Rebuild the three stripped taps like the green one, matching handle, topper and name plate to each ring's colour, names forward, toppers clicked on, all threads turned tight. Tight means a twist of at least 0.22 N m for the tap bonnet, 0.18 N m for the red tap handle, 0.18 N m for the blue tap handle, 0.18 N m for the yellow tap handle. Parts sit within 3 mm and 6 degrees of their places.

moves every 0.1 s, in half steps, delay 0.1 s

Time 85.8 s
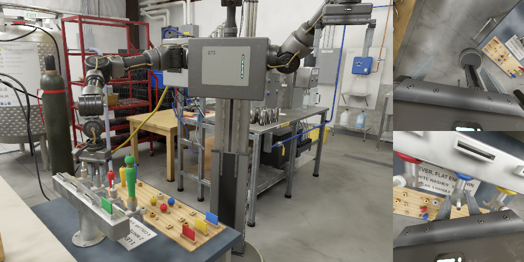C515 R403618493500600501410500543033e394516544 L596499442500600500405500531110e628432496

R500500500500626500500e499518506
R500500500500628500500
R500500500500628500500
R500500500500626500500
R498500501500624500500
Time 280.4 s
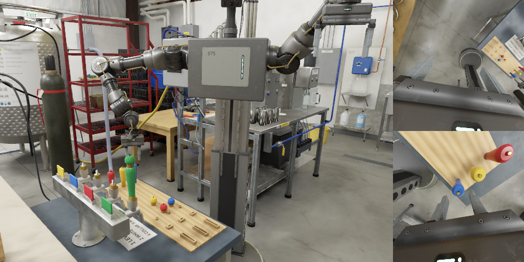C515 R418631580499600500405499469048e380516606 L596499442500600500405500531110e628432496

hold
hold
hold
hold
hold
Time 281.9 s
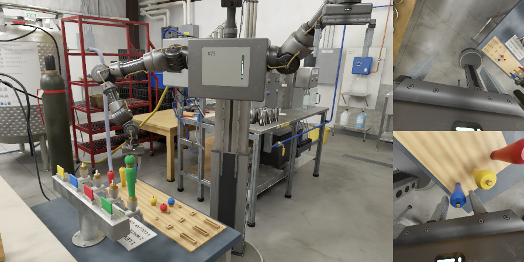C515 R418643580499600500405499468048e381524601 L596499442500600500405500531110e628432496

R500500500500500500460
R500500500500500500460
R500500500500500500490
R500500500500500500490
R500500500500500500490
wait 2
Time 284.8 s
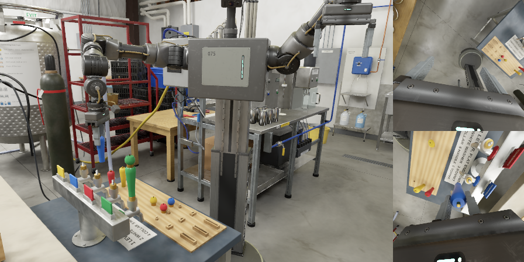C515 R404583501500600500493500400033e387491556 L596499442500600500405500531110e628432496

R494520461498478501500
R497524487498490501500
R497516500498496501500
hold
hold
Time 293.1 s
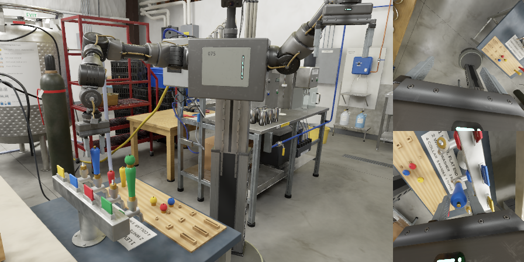C515 R403591493500600500428500431043e392492545 L596499442500600500405500531110e628432496

R501500502500486500460
hold
R500500500500528500500
R500500500500574500500
R501500502500612500500
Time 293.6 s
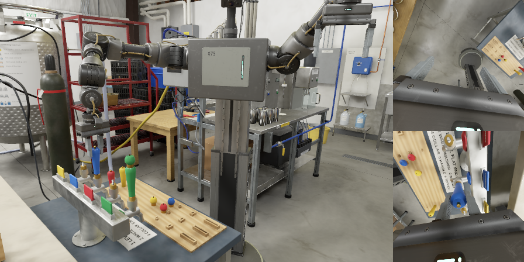C515 R403591493500600500421500438033e392492545 L596499442500600500405500531110e628432496

R501500502500624500500
R501500502500626500500
R501500502500626500500e495514507
R501500502500624500500
R501500502500628500500
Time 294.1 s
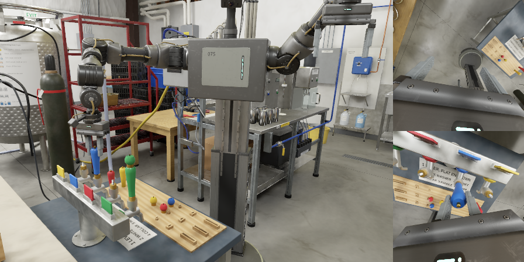C515 R403591493500600500409500542033e391497547 L596499442500600500405500531110e628433496

R501500502500628500500
R501500502500626500500e500502500
R501500502500626500500
R503500500500626500500e500504500
R503500500500626500500e500500500
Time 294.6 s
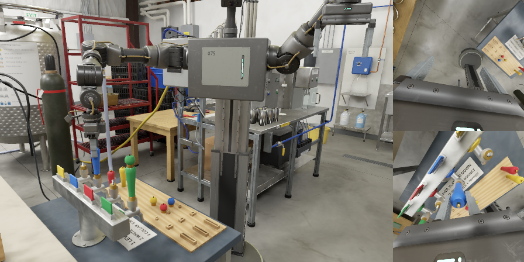C515 R403591493500600500499500600033e390499548 L596499442500600500405500531110e628432496

R503500500500626500500e503498497
R503500500500624500500e499498498
R503500500499628498500e501496502
R503500500499628498500
R502500499500626500500e499500498
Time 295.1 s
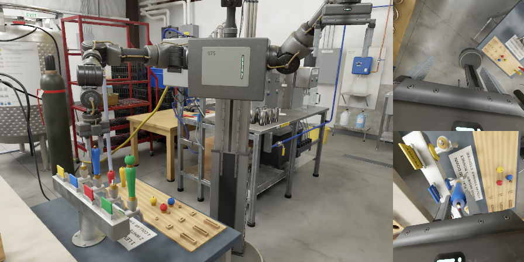C515 R403591493500600500585501553033e390499548 L596499442500600500405500531110e628432496

R500500500502624499500
R500500500499626498500e498506501 Le500502500
R501500502499628498500
R502500499499626498500
R502500499500600500500
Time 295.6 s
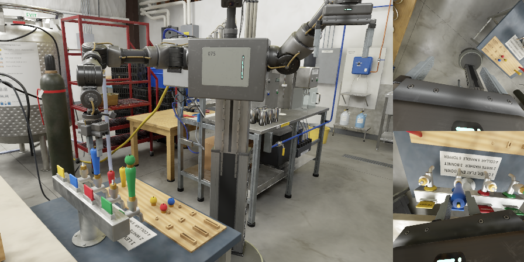C515 R403591493499600500578500438033e390502548 L596499442500600500405500531110e628433496

R500500500499550498500
hold
R500500500500502500500
hold
hold
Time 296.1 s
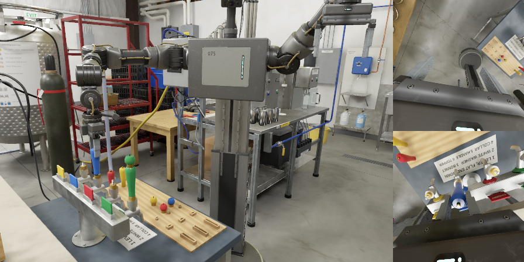C515 R403592493500600500562500422033e390503548 L596499442500600500405500531110e628432496

R500500500499500498510
hold
R501500502500500500500
hold
R500500500500492500500
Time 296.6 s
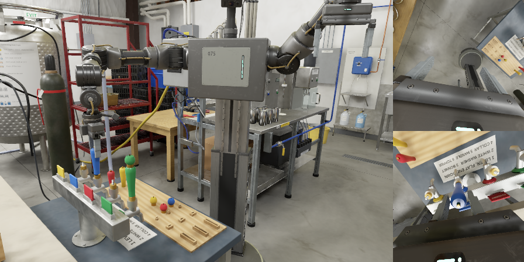C515 R403592493500600500562500422043e390503549 L596499442500600500405500531110e628432496

R500500500500450500500e499488496
R500500500500406500500e502470493
R500498500500380500500e504462492
R500498500500374500500
R503500500500372500500
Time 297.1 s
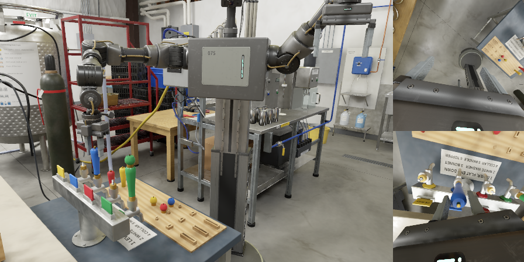C515 R403592493500600500597500477043e390498548 L596499442500600500405500531110e629432496

R502500499500374500500
R500500500500374500500
R498498501500376500500
R500500500500374500500e506482492
R500500500500374500500
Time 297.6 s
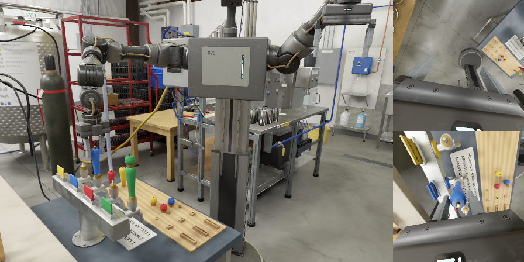C515 R403592493500600500563500577043e391494546 L596499442500600500405500531110e629432496

R500498500498374501500
R500498500498374501500e502494499
R501500502500376500500
R501500502500374500500e500502500
R500500500500374500500e498506501
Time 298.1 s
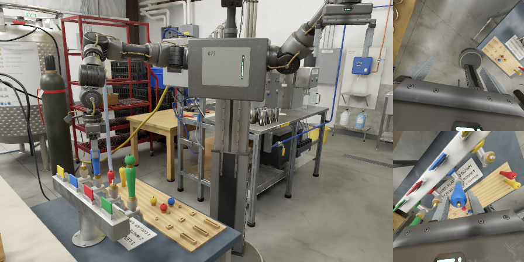C515 R403591493500600500458500591043e392491545 L596499442500600500405500531110e628432496

R498500501500374500500
R500500500500376500500e500500500
R500500500500374500500
R500500500500374500500e498506501
R500498500500374500500
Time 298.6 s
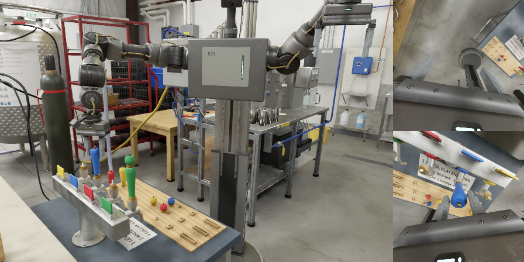C515 R403592493500600500400500501043e392491545 L596499442500600500405500531110e628433496

R498500501500376500500e498506501
R500500500500382500460
R500500500500422500460
R500500500500470500462
hold
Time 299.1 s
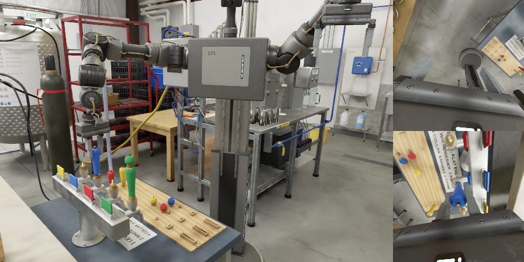C515 R403592493500600500437500423033e392491545 L596499442500600500405500531110e628432496

R500500500500508500500
R500500500500550500500
R501500502500596500500
R501500502500622500500
R501500502500626500500
